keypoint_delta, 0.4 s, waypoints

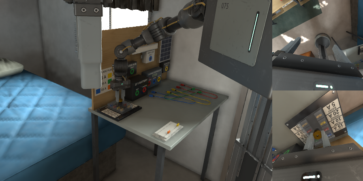R -68 580 1247, 0 100 0, -83 0 -56, 25. L -59 82 288, 0 100 0, -25 0 97, 110. Base. Camera 1453, 2 38 92, 100 -5 0

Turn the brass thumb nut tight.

R501499498509500505490501494 L501500499499500500499501500 B500500500
